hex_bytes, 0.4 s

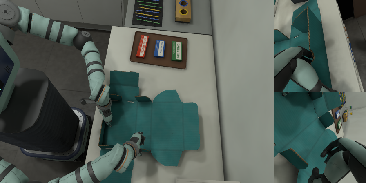R 47 833 137, 44 88 -17, 19 10 98, 18, tips 14 18 90, 14 61 91, 5 36 62. L -125 913 292, -17 94 31, -44 -35 83, 57, tips 13 6 103, 13 -92 103, 5 -37 62. Base. Camera 941, 3 91 42, 100 -3 0

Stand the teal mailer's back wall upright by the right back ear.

7E88088A17CC7C172FC688008008008008008008008008008008008008008008004688008008007FF80D800800800800800800800
